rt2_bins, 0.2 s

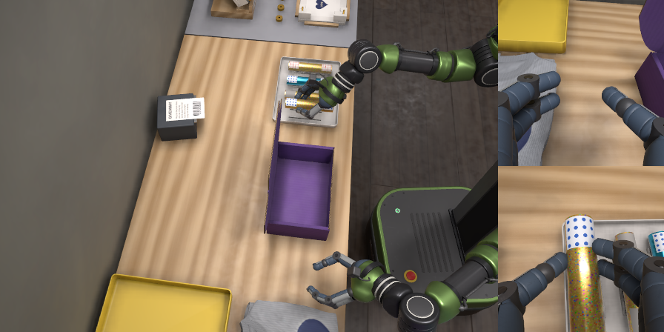R 578 -212 90, 64 -24 -73, -17 -97 17, 22, tips 0 -20 145, 12 19 146, -12 20 147. L 585 321 141, 84 -20 -50, -23 -97 0, 40, tips 0 29 146, 12 -28 147, -12 -28 147. Base. Camera 717 606 1186, 1 -49 -87, -100 2 -3

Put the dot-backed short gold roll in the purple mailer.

0 125 146 140 128 128 128 240 128 128 128 128 128 128 128 128 128 128 128 128 128 128 128 174 128 128 128 128 128 128 128 128 128 128 128 128
